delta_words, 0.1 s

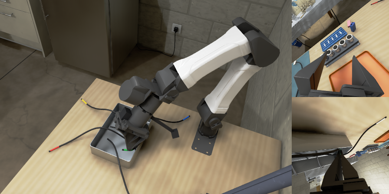R -8 686 425, -53 78 -34, 23 -25 -94, 3. L -182 641 63, -69 55 47, 72 55 42, 75. Camera 1545, 4 73 68, 100 -6 0

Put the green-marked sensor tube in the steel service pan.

R left 18 down 20 near 1 tipnear 3 cw 7 tipright 1 close 3
